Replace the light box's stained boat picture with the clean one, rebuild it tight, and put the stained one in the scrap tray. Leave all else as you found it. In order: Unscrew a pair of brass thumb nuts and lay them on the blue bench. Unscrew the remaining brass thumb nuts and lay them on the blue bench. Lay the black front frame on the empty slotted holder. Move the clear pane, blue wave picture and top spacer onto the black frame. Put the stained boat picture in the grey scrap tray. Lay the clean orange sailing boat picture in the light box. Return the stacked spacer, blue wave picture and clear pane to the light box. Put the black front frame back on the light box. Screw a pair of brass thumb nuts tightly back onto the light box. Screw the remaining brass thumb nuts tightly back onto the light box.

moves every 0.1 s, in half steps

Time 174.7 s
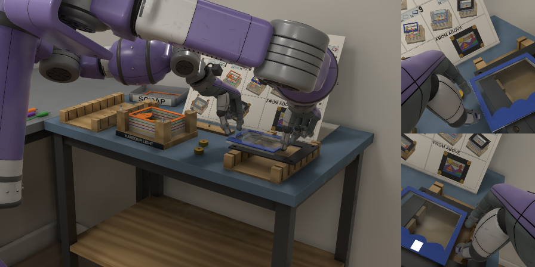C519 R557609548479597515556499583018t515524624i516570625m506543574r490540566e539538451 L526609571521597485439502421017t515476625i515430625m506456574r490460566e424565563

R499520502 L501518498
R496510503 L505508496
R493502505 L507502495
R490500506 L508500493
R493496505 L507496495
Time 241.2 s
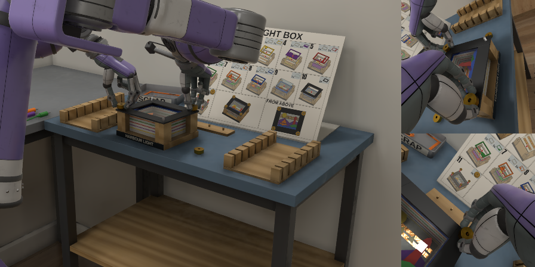C519 R500601595500600499551501586017t515532624i524563624m506564625r490541558e521541507 L453601595499600500401499517017t516468624i524436626m506436625r490460558e362561575

R502500501501618498500e426516567 L501502498500616500500
R503500499500616500500t500507498i499497499m500495498r500501499 L501502498500616500500t500492498i499504499m500503499
R501498498499580497500t500503500i500499500m500498500r500500501 L501500498500582500500t500497499i500501499m500501499
R499500497499534497500t500501500i500501500m500501500 L501500498500536500500t500501500i500499500m500499500r500501501
R501500498500468500500t500499500i500502500m500502500 L499502497502470501500i500498500m500498500
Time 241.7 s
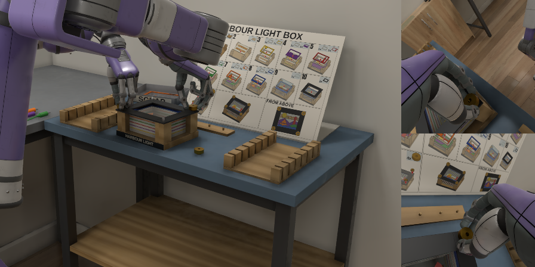C519 R500601596500600500597500524019t515530624i524563625m507565625r490542557e505544520 L453601595501600500443501582018t516469624i524436625m506436625r490459558e379558581

R501500498499412502500t500499500i500502500m500502500e573488448 L499500497501412503500t500501500i500498500m500498500
R502500496500386500500t500498500i500502500m500502500 L499500497500386500500t500501500i500497500m500497500
R499500497500380500500t500500499i500501500m500501500e577480432 L501498498499382497500i500499500
R498500499499388502500t500500499i500499500 L503498499499390497500t500501500i500498500e445528459
R500498500501396503500t500499500i500499500r500499502e544470460 L502498501499398497500t500502500i500499500r500500503e472542455
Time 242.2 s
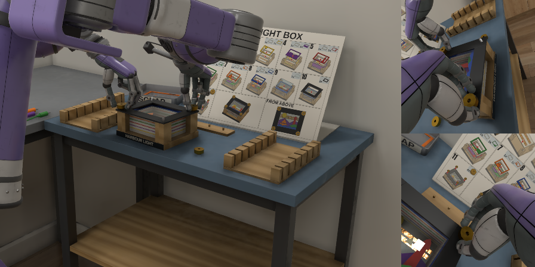C519 R500601595501600498540501592022t516529624i524565625m507567625r490541558e522540506 L453601594499600500400499504023t515471624i524433625m506433625r490460558e361562574

R498500499501404503500t499502501i500498501m500496500r500499508e530460477 L500500500501406498500t500497500i500505500m500503501r500500508
R500498500501414503500t499498501i500502501m500495500r500499508 L500498500501416498500t500496500i500505500m500504501
R502496501501422503500t500499500i500501500m499500500 L500498500501422498500i500505500
R502498501501430503500t500503499i500499499m500499499r500500501 L500500500501430498500t500499499i500501499m500501499
R500498500504450502500t501509498i499496499m500497498r500500497 L500498500502450501500t501495498i499502499m500503498r500500499
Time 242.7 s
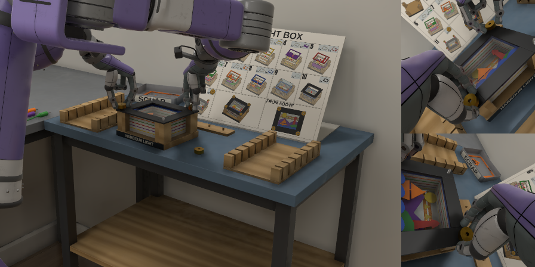C519 R500601595500600498466502594022t515528624i524565625m506565625r490540566e525535503 L453601594501600500424500435019t515470624i524436626m506435626r490460566e363573565

R497500501502476501500t501512497i499494499m500495498 L500500500502476501500t501490497i499504498m500504497r500500497
R499500502500514500500r500500497 L501500503502516501500i499505499m500505498
R497500501500548500500r500500497e509494491 L499500502500550500500r500500497
R498500499500566500500e505514487 L499498502500568500500r500500497
R500500500500578500500m500495499r500500497 L500500500500578500500
